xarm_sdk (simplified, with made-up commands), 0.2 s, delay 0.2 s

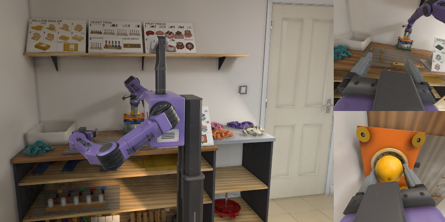R 148 -826 1022, 0 -1 -100, -26 96 -1, 74. L 458 -138 1052, -9 -100 0, -100 9 0, 94. Base. Camera 267 1318 1417, -18 -97 -17, -98 19 0
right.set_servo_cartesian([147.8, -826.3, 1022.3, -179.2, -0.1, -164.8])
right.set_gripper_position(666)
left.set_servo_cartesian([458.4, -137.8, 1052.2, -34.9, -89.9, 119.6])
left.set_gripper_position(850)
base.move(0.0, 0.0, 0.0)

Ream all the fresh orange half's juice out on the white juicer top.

right.set_servo_cartesian([146.2, -824.4, 1017.0, -180.2, -0.2, -106.8])
right.set_gripper_position(602)
left.set_servo_cartesian([458.4, -138.7, 1052.2, -59.0, -89.9, 143.7])
